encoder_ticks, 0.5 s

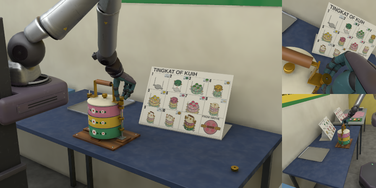R joints 56 51 48 127 34 -25 -56, 474 -34 210, 2 18 -98, 99 -14 -1, 21, tips 13 27 125, 23 64 125, 6 63 125, -10 41 60, -21 40 54. Torso joints 835. Base. Camera -583 -958 659, 75 58 -30, 61 -79 -1
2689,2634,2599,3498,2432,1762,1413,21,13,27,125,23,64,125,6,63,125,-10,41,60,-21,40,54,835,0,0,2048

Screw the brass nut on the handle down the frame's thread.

2475,2689,2657,3462,2855,1255,1785,6,18,41,122,23,60,125,6,60,123,-10,42,56,-21,41,51,835,0,0,2048
